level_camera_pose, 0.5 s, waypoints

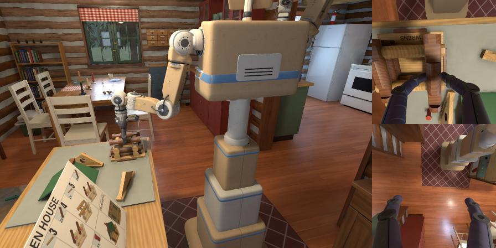R 559 91 1318, 0 100 0, -97 0 -24, 126, tips 0 -74 146, 0 74 147. L -336 523 985, 0 100 -1, 24 -1 -97, 23, tips 0 20 145, 0 -20 146. Base. Camera 635, 0 40 92, 100 1 0
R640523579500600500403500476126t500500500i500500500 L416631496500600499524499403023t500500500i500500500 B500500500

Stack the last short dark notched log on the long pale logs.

L416632497500600500524500403009t500478490i500533484
